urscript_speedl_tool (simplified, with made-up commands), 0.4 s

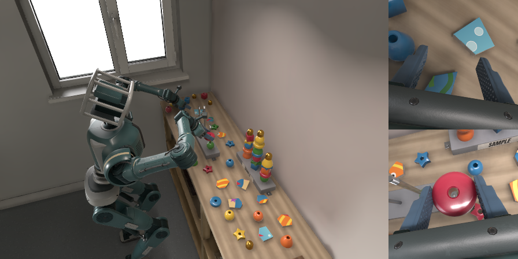R 57 942 1119, 65 72 22, 32 0 -95, 54. L -86 1084 1618, 54 72 45, 64 0 -77, 66. Base. Camera 1166, -2 63 78, 100 3 0

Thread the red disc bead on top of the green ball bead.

right: speedl(in_tool([0.013, -0.161, -0.045, 0.14, 0.01, -0.14]), a=5)
right: rq_move(152)
left: speedl(in_tool([0.086, -0.171, 0.098, 0.18, -0.02, -0.19]), a=5)
left: rq_move(102)
set_base([0.000, 0.000, 0.000])
